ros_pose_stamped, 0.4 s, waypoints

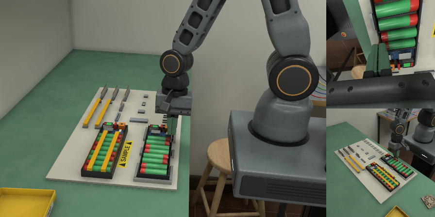R 342 -2 68, 0 12 -99, 100 4 0, 0. Base. Camera 291 849 559, 8 -89 -45, -99 -11 5
pose: {position: {x: 0.3424, y: -0.0018, z: 0.0684}, orientation: {x: -0.693, y: -0.719, z: -0.043, w: 0.042}}
gripper: {position: 0.0004}
base: {forward: 0.0000, left: 0.0000, turn_left: 0.000}

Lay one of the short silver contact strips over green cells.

pose: {position: {x: 0.3427, y: -0.0038, z: 0.0604}, orientation: {x: -0.693, y: -0.719, z: -0.041, w: 0.042}}
gripper: {position: 0.0003}
base: {forward: 0.0004, left: 0.0000, turn_left: 0.001}
